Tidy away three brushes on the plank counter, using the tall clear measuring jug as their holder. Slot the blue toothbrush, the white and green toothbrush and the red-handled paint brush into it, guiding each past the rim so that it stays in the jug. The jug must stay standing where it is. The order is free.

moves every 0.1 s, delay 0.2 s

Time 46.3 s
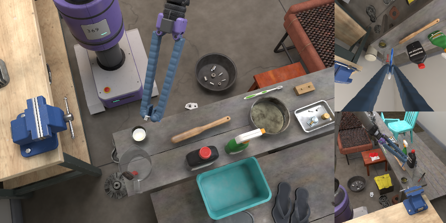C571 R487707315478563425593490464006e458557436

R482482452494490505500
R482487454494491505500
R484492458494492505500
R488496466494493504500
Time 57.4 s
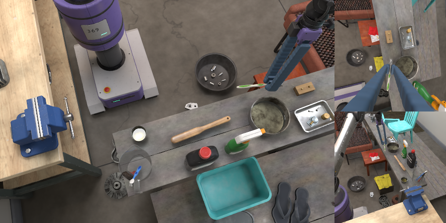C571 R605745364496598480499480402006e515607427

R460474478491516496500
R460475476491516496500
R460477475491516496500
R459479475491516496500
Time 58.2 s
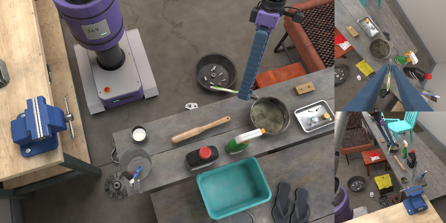C571 R571724344497589455450460423006e489577433

R457483472490516495500
R456483471490516495500
R456485471490516495500
R456485471490516494500
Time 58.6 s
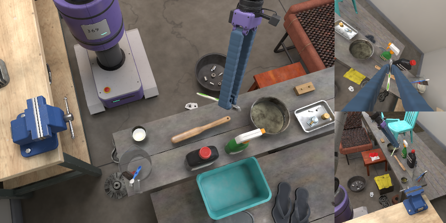C571 R552717331494583444430457443006e480570434

R456485470489516494500
R455486470489516495500
R455487470489516495500
R454487470489516495500
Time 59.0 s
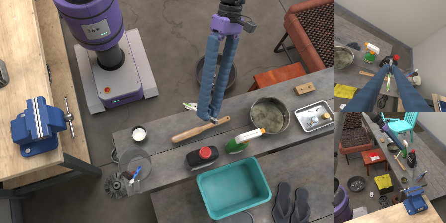C571 R532711318488575435415458468006e473566433

R454488470489516495500
R454489470488516495500
R454489469488515495500
R454489470488515495500
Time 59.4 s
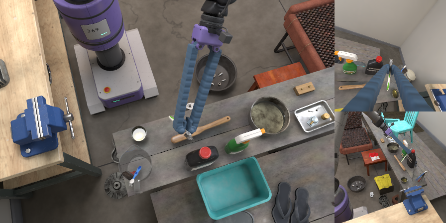C571 R513706305479566428407464494006e469565429

R453490471488515495500
R453492471488515495500
R455492472488515496500
R459493475489515496500
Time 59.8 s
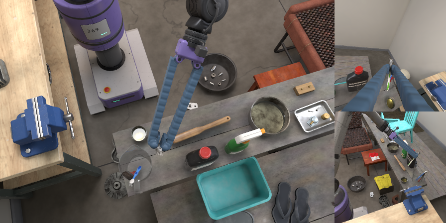C571 R492702291468556424406474521006e468567422

R466495480490513497500
R475495486492510498500
R484497492494507498500
R492497497
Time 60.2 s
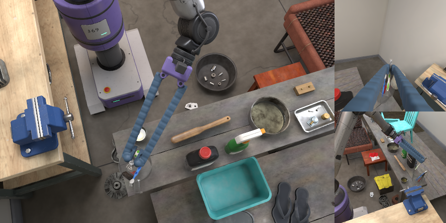C571 R475699280455547424411485543006e468572413

R497498500498502500500
R500498501
hold
hold
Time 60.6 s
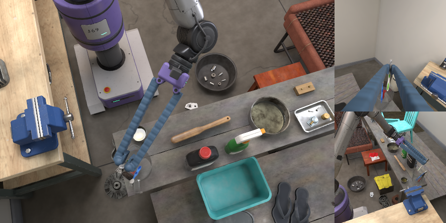C571 R470699277451544425414489550006e470574410

hold
hold
hold
R499498502
hold
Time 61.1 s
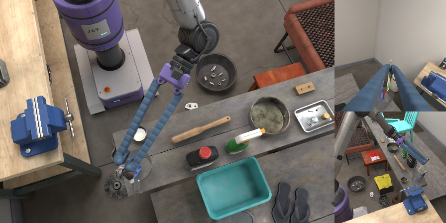C571 R470699277450543425414489551006e470575410

hold
hold
R500509502
R500520503
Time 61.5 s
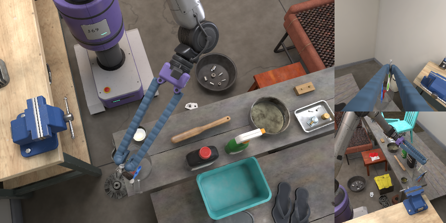C571 R470699278450543425414489550006e470575410

R500532504
R499539505
R499542505
R499542504
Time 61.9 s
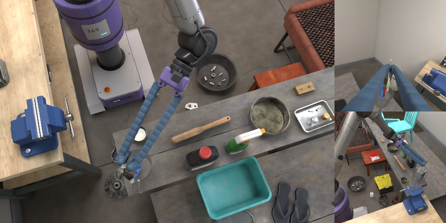C571 R470707279450543425414489551006e474579407

R499538503
R499533503
R499525502
R499519502
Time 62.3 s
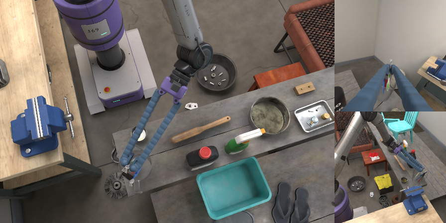C571 R470726280450543425414489551006e482589400

R499512502
R499507502
R500502501501500499500
hold
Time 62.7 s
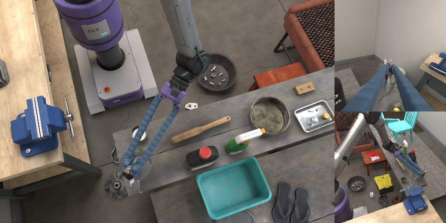C571 R470736280450543425414489551006e485595397

hold
hold
R499498501500500500513
hold
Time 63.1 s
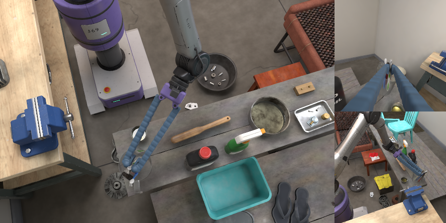C571 R470737280450544425414489551006e485595397

hold
hold
hold
hold
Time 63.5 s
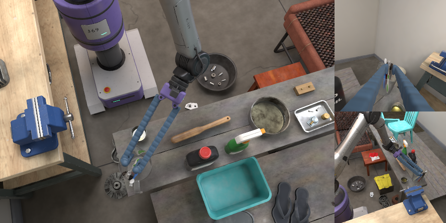C571 R470736281450544425414489551019e485595397

R503486505
R506472509500500500536
R508459514
R510454517500500500540
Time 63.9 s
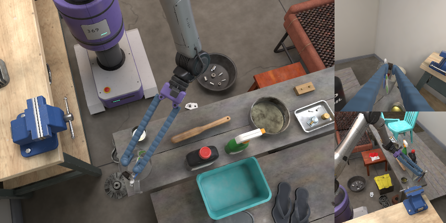C571 R470735281450544425414489550019e485594398

R512454519500500500540
R511458519500500500540
R509467515500501501532
R507476511499501501500
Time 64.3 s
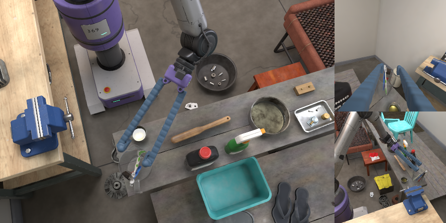C571 R475717288451544425414490550079e480582409

R505486506
R502491504
hold
hold
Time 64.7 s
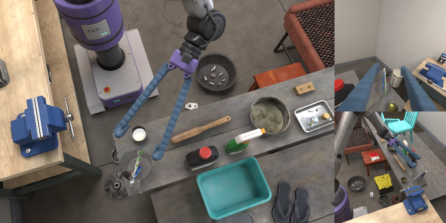C571 R478706293451544425414490550111e477576416

hold
hold
hold
hold
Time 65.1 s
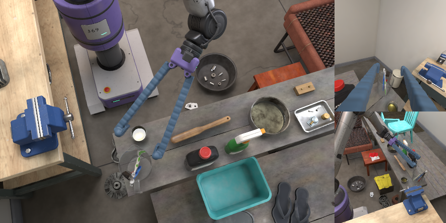C571 R478705293451544425414489550111e477576416

hold
hold
hold
hold
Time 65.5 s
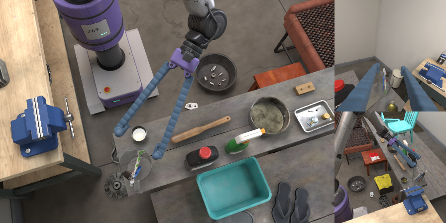C571 R478705293450543425414489550111e477576416

hold
hold
hold
hold
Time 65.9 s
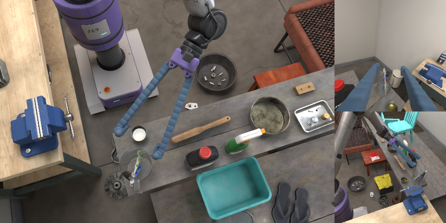C571 R478705293450543425414489550111e477576416

done
